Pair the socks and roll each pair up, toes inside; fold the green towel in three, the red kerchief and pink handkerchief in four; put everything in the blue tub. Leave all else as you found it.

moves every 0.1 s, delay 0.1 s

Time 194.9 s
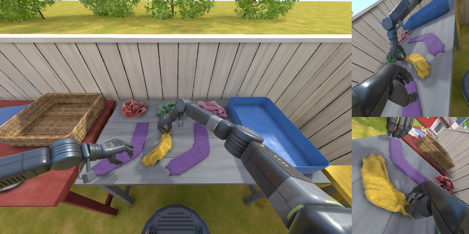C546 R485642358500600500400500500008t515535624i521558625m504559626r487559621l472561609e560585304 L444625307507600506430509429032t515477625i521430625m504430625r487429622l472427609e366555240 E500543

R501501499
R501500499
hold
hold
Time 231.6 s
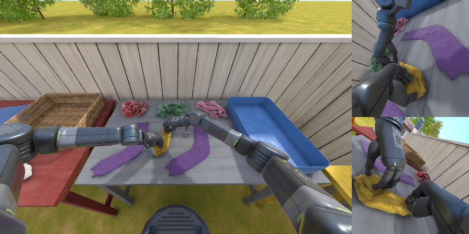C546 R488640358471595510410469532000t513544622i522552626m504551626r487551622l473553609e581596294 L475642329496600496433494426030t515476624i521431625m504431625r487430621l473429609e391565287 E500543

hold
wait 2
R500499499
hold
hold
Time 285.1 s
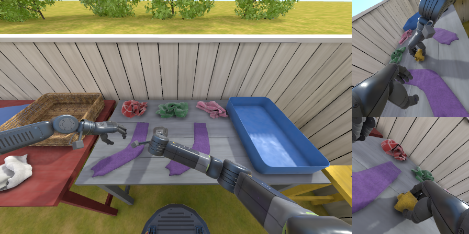C546 R477641344498598520490479597029t515525624i521568625m504569625r488567622l472570609e555611284 L428623330507600506420509441045t515483624i521424625m504423626r488423621l472420609e369550252 E500543

Rt502522493i499486497m500492498
Rt501511497i500492498m500495499r500496500l500496500
R501500499t501504499i500494499m500498500r500496500l500496500
Rt501501500i500495499r500496500l500496500
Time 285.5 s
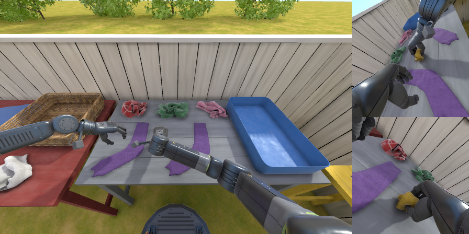C546 R477642344498598521490479597011t515536622i521561624m504562624r488561622l472563609e555611284 L428623330507600506420509441045t515483624i521424625m504423626r488423621l472420609e369550252 E500543

Rt500500501i500496500m500498501r500496500l500496500
R500500500t500499501i500497500
Rt500499501
Rr500498499l501498500 L501499500
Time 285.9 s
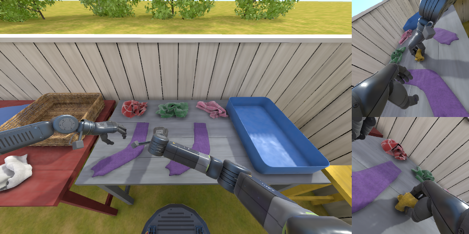C546 R477642344498598520490479597014t515532623i521560625m504561625r488557622l472558609e555612284 L428623330507600506420509441045t515483624i521424625m504423626r488423621l472420609e369550252 E500543

R501499499t500500501i500498500
Rm500499500r500498500
Rl500499500
Rm500498500r500498500l500498500
Ri500497500r500498500
Rm500498500
Rr500498500l500499500
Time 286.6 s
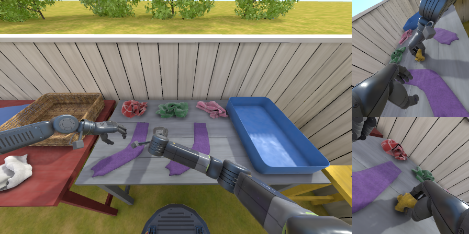C546 R477642344498598521490479597015t515529625i521559626m504559625r488554622l473555609e555612284 L428623331507600506420509441045t515483624i521424625m504423626r488423621l472420609e369550252 E500543

Rt500503499m500498500l500499500
Ri500497499r500498499
Rm500498500l500499500
hold
Rr500499500
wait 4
R502496500
R503492500
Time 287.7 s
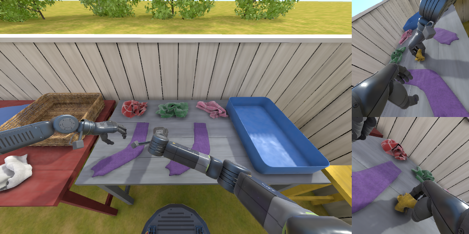C546 R477642344498598520490479597013t515529624i521558626m504558626r488552622l472553609e555612284 L428623331507600506420509441045t515483624i521424625m504423626r488423621l472420609e369550252 E500543

R503486501501501501500
R504482501
R504480501501501500500
R504481500
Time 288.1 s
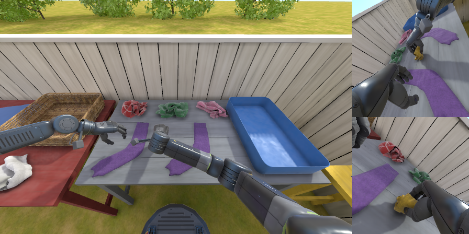C546 R478636345497598521491478597013t515529624i521558626m504558626r488551622l472553609e556611285 L428623331507600506420509441045t515483624i521424625m504423626r488423621l472420609e369550252 E500543

R503485500501500500500
R503488500
R502493500
hold
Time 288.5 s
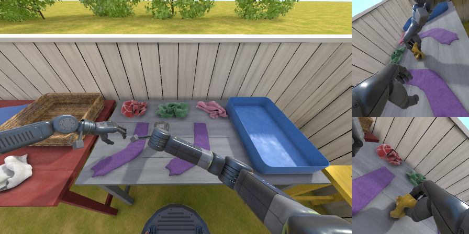C546 R479631345498597522491477597013t515529624i521558626m504558626r488551622l472553609e556609286 L428623331507600506420509441045t515483624i521424625m504423626r488423621l472420609e369550252 E500543

hold
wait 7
R506491500501501500500
R511482501501502500500e506494506
R517472503502502500500
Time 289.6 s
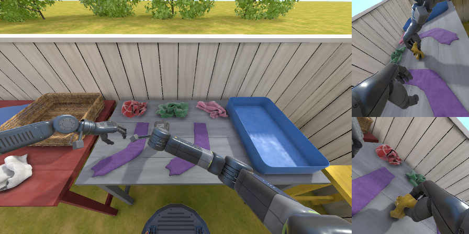C546 R479629345498597523491477597013t515529624i521558626m504558626r488551622l472553609e556609287 L428623331507600506420509441045t515483624i521424625m504423626r488423621l472420609e369550252 E500543

R522467504503503500500
R528467505503503500500
R532469506503503500500
R536474508503504500500
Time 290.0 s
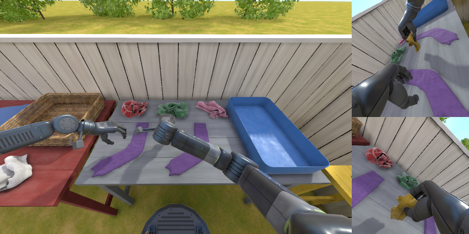C546 R488617347498596526495474596013t515529624i521558626m504558626r488551622l472553609e562606290 L428623331507600506420509441045t515483624i521424625m504423626r488423621l472420609e369550252 E500543

R538480509503504500500e526492503
R540484510503504500500
R540485512503504500500
R540487513502503499500
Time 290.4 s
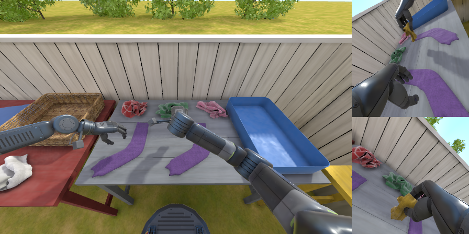C546 R503608352500595531500469595013t515529624i521558626m504558626r488551622l472553609e572603291 L428623331507600506420509441045t515483624i521424625m504423626r488423621l472420609e369550252 E500543

R541487513503503499500
R541488513503503500500e528492496
R541490514503504500500e528492495
R541491515503504500500e527492493
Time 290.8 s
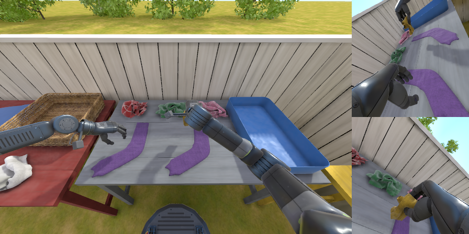C546 R520603358502594534504466594013t515529624i521558626m504558626r488551622l472553609e584601289 L428623331507600506420509441045t515483624i521424625m504423626r488423621l472420609e368550252 E500543

R540492515503503500500
R540494515502503500500
R542495515502503500500
R541496515503503500500
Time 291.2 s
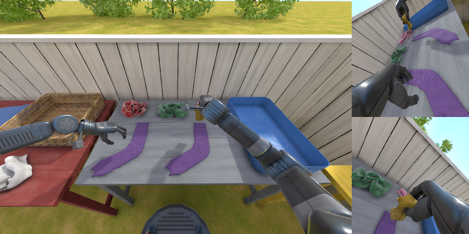C546 R537600365504593537509463592013t515529624i521558626m504558626r488551622l472553609e595598286 L428623331507600506420509441045t515483624i521424625m504423626r488423621l472420609e368550252 E500543

R541497515503503500500
R542498516503503500500e521492489
R541499516503503499500e521491489
R541499516503503499500
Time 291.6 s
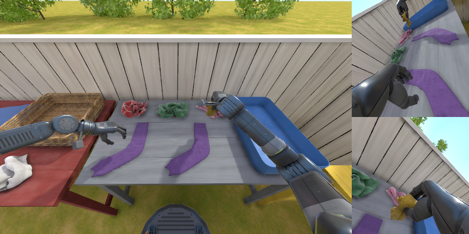C546 R554599372505591540513459590013t515529624i521558626m504558626r488551622l472553609e604595281 L428623331507600506420509441045t515483624i521424625m504423626r488423621l472420609e368550252 E500543

R541500515503502500500
R541500515503502500500
R541499516503502499500
R540499516503502499500
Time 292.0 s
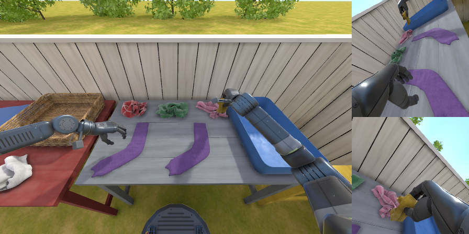C546 R571599379508590544515456588013t515530624i521558626m504558626r488551622l472553609e611592277 L427623331507600506420509441045t515483624i521424625m504423626r488423621l472420609e368550252 E500543

R538499516503502499500
R524500509
R509499503
hold
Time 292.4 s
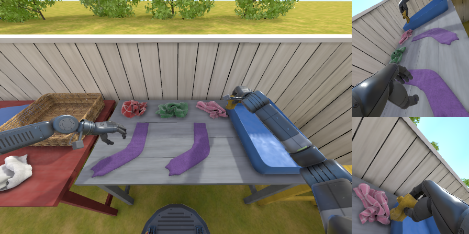C546 R585600385510588546517453586013t515530624i521558626m504558626r488551622l472553609e614590275 L427623331507600506420509441045t515483624i521424625m504423626r488423621l472420609e368550252 E500543

hold
R500499499
hold
R500500499
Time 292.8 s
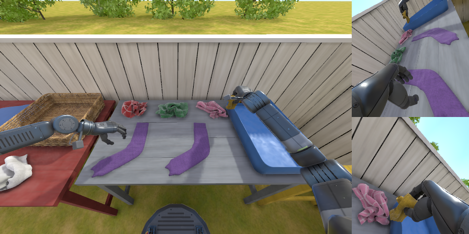C546 R585599386510588547517452586013t515530624i521558626m504558626r488551622l472553609e614590275 L427623331507600506420509441045t515483624i521424625m504423626r488423621l472420609e368550252 E500543

hold
hold
hold
hold
R516499506501501500500
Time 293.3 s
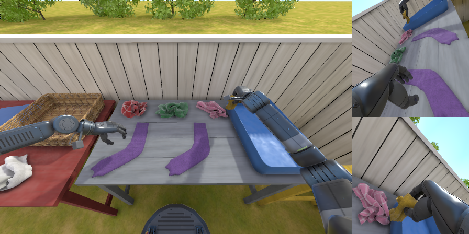C546 R585600386510588547517452586013t515530624i521558626m504558626r488551622l472553609e614590275 L427623331507600506420509441045t515483624i521424625m504423626r488423621l472420609e368550252 E500543

R532499514502501500500e507492499
R541499519503502500500e507490500
R541499519503502500500
R539499519504502500500
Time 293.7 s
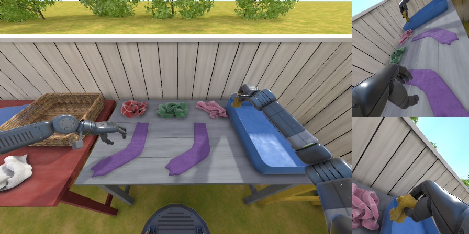C546 R597600392511587549519450585013t515530624i521558626m504558626r488551622l473553609e615587275 L427623330507600506420509441045t515483624i521424625m504423626r488423621l472420609e368550252 E500543

R538501521504502499500
R534509521503502499500
R530517521503501499500
R525526518
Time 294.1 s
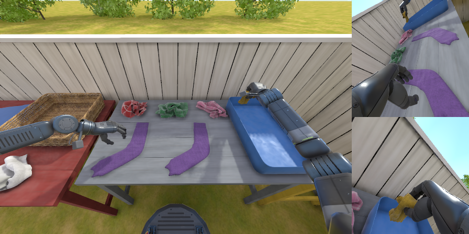C546 R611601400512585552520447582013t515530624i521558626m504558626r488551622l473553609e614585278 L427623331507600506420509441045t515483624i521424625m504423626r488423621l472420609e368550252 E500543

R520532515502500500500
R513538509502500500500
R507540504
R503534500
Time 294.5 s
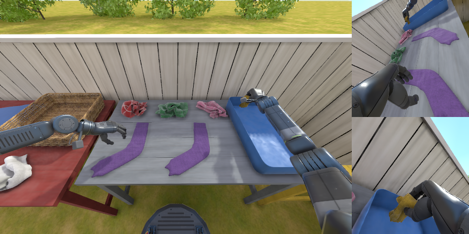C546 R620617407512583554520445581013t515530624i521558626m504558626r488551622l473553609e609587283 L427623330507600506420509441045t515483624i521424625m504423626r488423621l472420609e368550252 E500543

R502524499
R500514497
R499509494
R498508490499500500500
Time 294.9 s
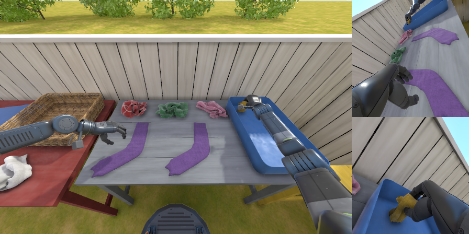C546 R621626407512583554520444581013t515530624i521558626m504558626r488551622l473553609e605590284 L427623330507600506420509441045t515483624i521424625m504423626r488423621l472420609e368550252 E500543

R498508487498500500500
R498510485498500500500
R498509485498500500500
R497509485495500501500
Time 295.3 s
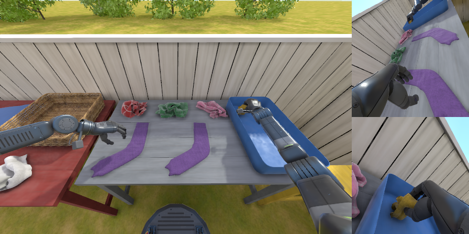C546 R620631401513584552520446582013t515530624i521558626m504558626r488551622l473553609e606594279 L427623330507600506420509441045t515483624i521424625m504423626r488423621l472420609e368550252 E500543

R497508485493500502500
R497508485491500503500
R498507485491500503500
R498504488492500502500e509491497
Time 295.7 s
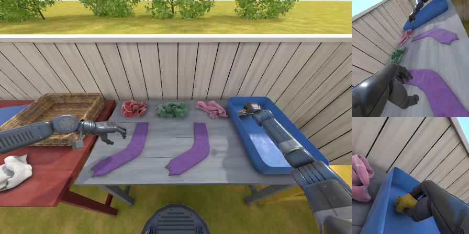C546 R619635395510590543522456587013t515529624i521558626m504558626r488551622l473553609e610594275 L427623330507600506420509441045t515483624i521424625m504423626r488423621l472420609e368550252 E500543

R498503491494500501500
R498500495
hold
hold
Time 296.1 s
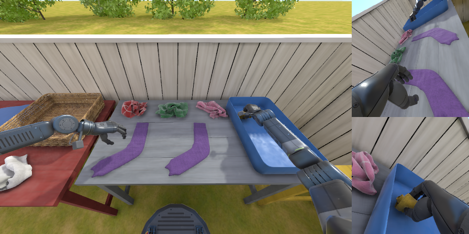C546 R618637392509593537522462590013t515529624i521558626m504558626r488551622l473553609e612592274 L427623331507600506420509441045t515483624i521424625m504423626r488423621l472420609e368550252 E500543

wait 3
R501499500
hold
hold
R500498499
hold
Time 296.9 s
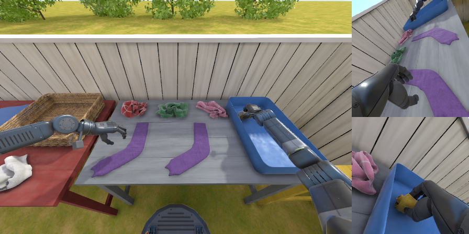C546 R618637392509593537522462590013t515529624i521558626m504558626r488551622l473553609e612592274 L427623331507600506420509441045t515483624i521424625m504423626r488423621l472420609e368550252 E500543

R500499499499500501500
R500500501497500501500
R501501504494500501500
R501502507490500502500
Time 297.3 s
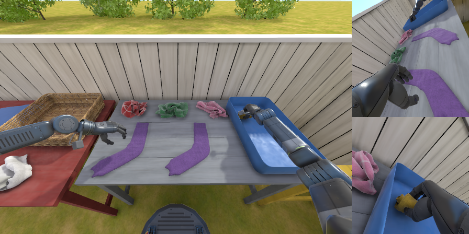C546 R618637393508594534522465591013t515529624i521558626m504558626r488551622l473553609e612591275 L427623331507600506420509441045t515483624i521424625m504423626r488423621l472420609e368550252 E500543

R502503509487500503500
R502503511487500502500
R502503511488501500500
R501503509491501498500
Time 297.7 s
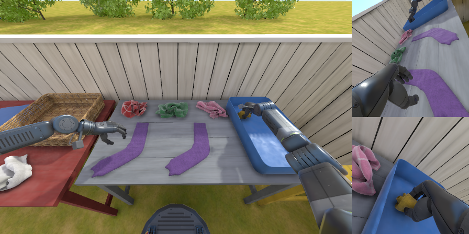C546 R619639396505598517523483596013t515529624i521558626m504557626r488551622l473553609e606586286 L427623331507600506420509441045t515483624i521424625m504423626r488423621l472420609e368550252 E500543

R501501506494500498500
R501500502497500499500
hold
hold
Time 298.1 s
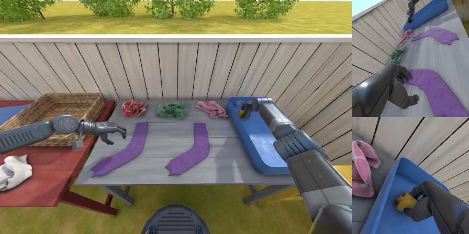C546 R619640398507599509523490597013t514529624i521558625m504557626r488551622l473553609e598581294 L428623330507600506420509441045t515483624i521424625m504423626r488423621l472420609e368550252 E500543

hold
R501499500
Rt500497501i500505501m500506501r499507501l498507502
R500499501t500486501i500518502m500514501r499519502l497517503
Rt501479500i500521501m500525500r500530501l499531501
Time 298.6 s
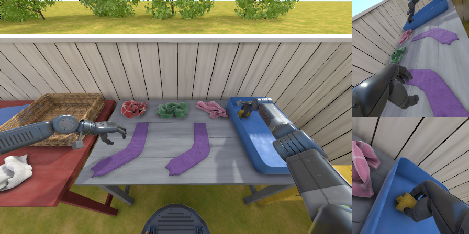C546 R619640398507599509524489597015t514529625i521558626m504558626r487552622l472555610e598580295 L427623330507600506420509441045t515483624i521424625m504423626r488423621l472420609e368550252 E500543

R501499501t501480499i500523499m500520499r501529499l501527498
Rt500488499i500515498m500515499l503516498
Rm500508499l502508498
R500499500t500499500
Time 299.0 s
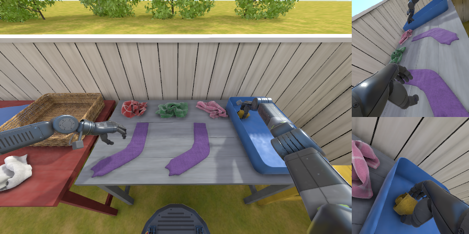C546 R619640399507599509524490597061t515507625i521584626m504583626r488585622l471586610e596580296 L427623330507600506420509441045t515483624i521424625m504423626r488423621l472420609e368550252 E500543

R500499501r500501500
R500498501
R501497501
hold
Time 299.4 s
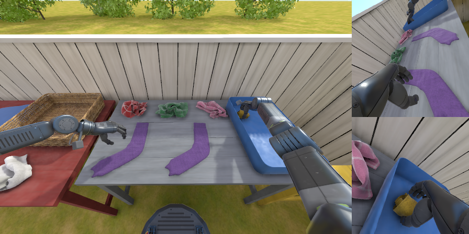C546 R619640400507599509523489597066t515506625i521587625m504587625r488588622l472590609e595579297 L427623330507600506420509441045t515483624i521424625m504423626r488423621l472420609e368550252 E500543

R500497500
R500497500
hold
R500497499
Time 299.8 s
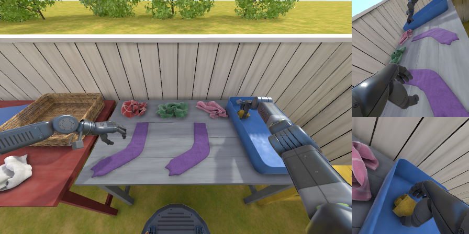C546 R620639400507599509524490597066t515506625i521587625m504587625r488588622l472590609e594578298 L427623330507600506420509441045t515483624i521424625m504423626r488423621l472420609e368550252 E500543

R500497499
R501497498
hold
hold
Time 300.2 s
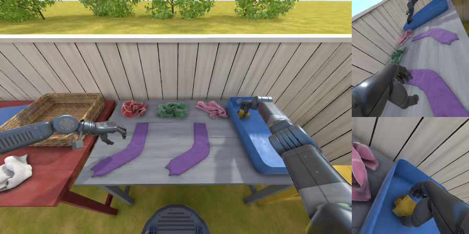C546 R620639400507599509524490597066t515506625i521587625m504587625r488588622l472590609e594578297 L427623330507600506420509441045t515483624i521424625m504423626r488423621l472420609e368550252 E500543

R500499499
hold
hold
R501493499501500500500
R500486498503500499500
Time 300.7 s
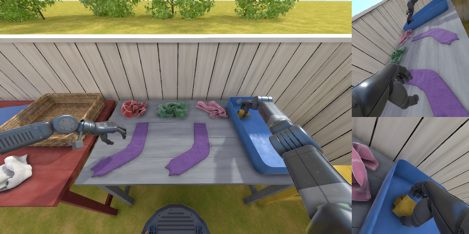C546 R620639400507599509524489597066t515506625i521587625m504587625r488588622l472590609e595578297 L427623330507600506420509441045t515483624i521424625m504423626r488423621l472420609e368550252 E500543

R500479496505500499500
R500476494506500499500
R500473492506499500500
R499473490505498501500e525498480
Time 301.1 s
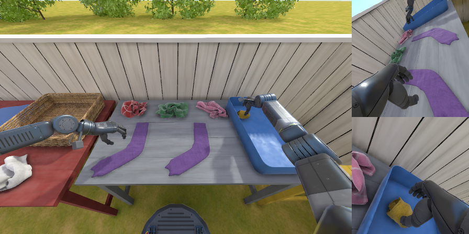C546 R620630399509598516523482596066t515506625i521587625m504587625r488588622l472590609e603580291 L427623330507600506420509441045t515483624i521424625m504423626r488423621l472420609e368550252 E500543

R498474487504497501500
R498476484503497501500
R498478481502496502500
R498480480501496502500
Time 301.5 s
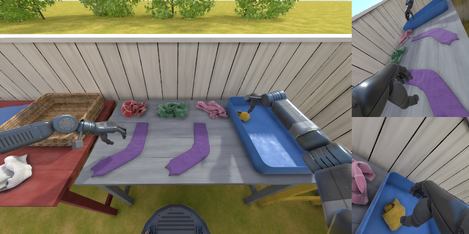C546 R619621395507597522520477595066t515506625i521587625m504587625r488588622l472590609e613579282 L427623330507600506420509441045t515483624i521424625m504423626r488423621l472420609e368550252 E500543

R497485483501497501500
R498489487
R499494492
hold
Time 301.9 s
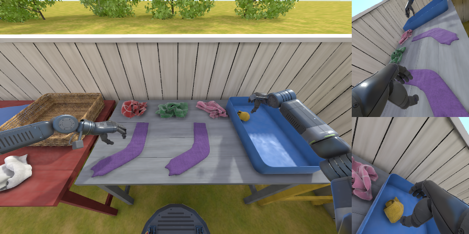C546 R618614388505597524517476596066t515506625i521587625m504587625r488588622l472590609e620578275 L427623331507600506420509441045t515483624i521424625m504423626r488423621l472420609e368550252 E500543

hold
hold
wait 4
R493493496500497500500t500505500i500494500m500494500r500495500l500496500 L501499497t500497500i500501500m500501500r500502500l500503500
R485485493500494501500t500510500i500488500m500489500r500489500l500490500 L503499494t501492499i500503499m500502499
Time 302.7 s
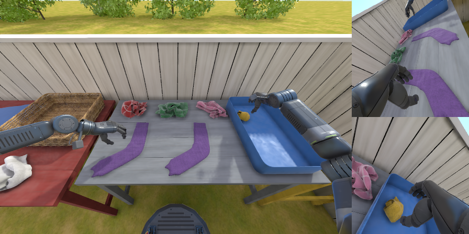C546 R618614387505597523517476596066t515506625i521587625m504587625r488588622l472590609e620578275 L427623330507600506420509441045t515483624i521424625m504423626r488423621l472420609e368550252 E500543

R477477489500491501500t500511500m500489500r500489500l500490500 L505499491499500500500t500498500i500501500m500501500l500502500
R470473487501488500500t500504500i500498500m500499500r500494500l500495500 L506499489t500494500i500503500m500503500r500501500
R464478486500486500500t501515498i499493499m500497499r500497500l500498500 L506499488t499503501i500500501m500501501
R460486487500485501500t500502500i500499500m500498500l500499500 L507499488m500501500
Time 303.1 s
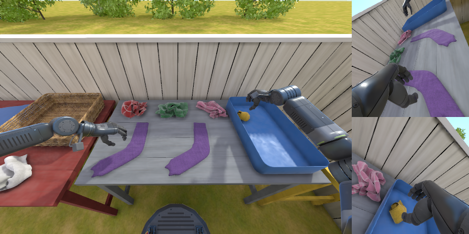C546 R611608384502597524507476597046t515516625i521576625m504577625r488577622l472579609e623576272 L429623328507600505420509441039t515478624i521425625m504424625r488424621l472423609e367550251 E500543

R458494488499485501500t500507499i500495500m500496500 L507500489500501500500
R458499490499485500500t499495501i500502501m500499501 L506501491
R457501491499484500500t500497500i500501500e497500504 L506501492
R456502491499484500500 L506501492
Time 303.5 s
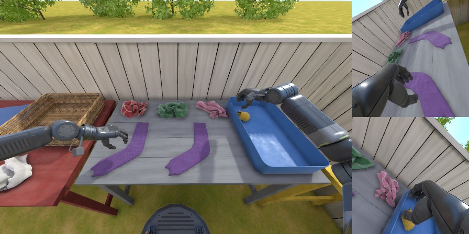C546 R592603379496597523484477596037t515522624i521573625m504575625r488576622l472578609e623576272 L432623323507600505419509442040t515480625i521425626m504426625r488425621l472423609e367550249 E500543

R455501491499485500500 L506501492
R454502492499485500500 L506502491500501500500
R455502494499485500500 L505502492
R455503495499484500500 L505502492
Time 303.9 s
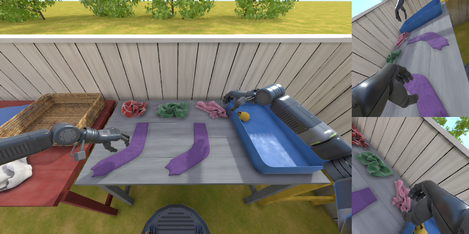C546 R573604375492598520463478590042t515519624i521575625m504575626r488576622l472578609e620577275 L435624320507600505419509442040t515481625i521425626m504426625r488425621l472423609e367550248 E500543

R455504496499485500500 L506501492
R455506498499485499500 L506501492
R455508499498485499500 L506501493500501500500
R455511499498486499500 L505501493
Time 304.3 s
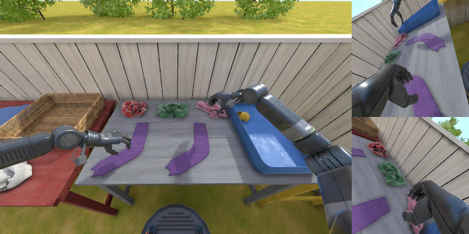C546 R556606373489598517446479582042t515519624i521575625m504575626r488576622l472578609e614580282 L437625318507600505419509442040t515481625i521425626m504426625r488425621l472423609e367551247 E500543

R457513499499486499500 L506501493
R457515498499486499500 L506501492
R457516499499486499500 L505501492
R457517499499487499500e472504517 L505501492500501500500
